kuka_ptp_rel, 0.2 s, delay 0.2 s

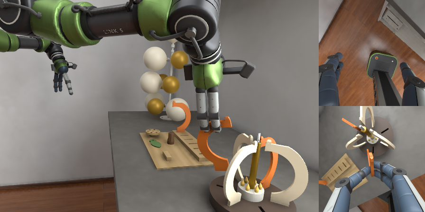R joints 60 9 85 52 -88 87, 415 -572 978, 25 -2 -97, -83 -51 -21, 0, tips 0 -9 144, 12 8 146, -12 8 146. L joints 30 -18 110 41 -102 72, 346 281 946, 11 -1 -99, 14 -99 2, 126, tips 0 75 145, 12 -74 147, -12 -74 147. Torso joints 814. Camera 44 -842 1098, 62 76 -19, 78 -63 5

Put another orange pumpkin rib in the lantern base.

R: PTP_REL {A1 0.09, A2 0.08, A3 -0.29, A4 0.09, A5 0.05, A6 0.02}
